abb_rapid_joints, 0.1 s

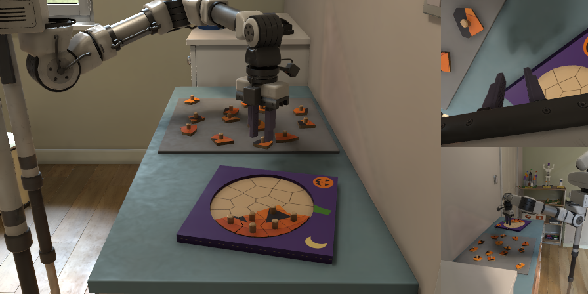R joints -19 109 92 99 71 85 -111, 678 -269 862, 0 0 -100, 53 -85 0, 32. Torso joints 507. Base. Camera 342 -1174 1229, 24 89 -38, 96 -26 -1
MoveAbsJ [-19.0,109.4,92.2,98.6,71.1,84.9,-110.5], vmax, fine, tool0;
g_MoveTo 31.7;
Set_torso [506.9];
Set_base [0.0,0.0,0.0];

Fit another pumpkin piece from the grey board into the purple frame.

MoveAbsJ [-26.4,109.0,91.1,101.6,71.8,85.4,-100.8], vmax, fine, tool0;
Set_base [-0.2,0.1,0.0];
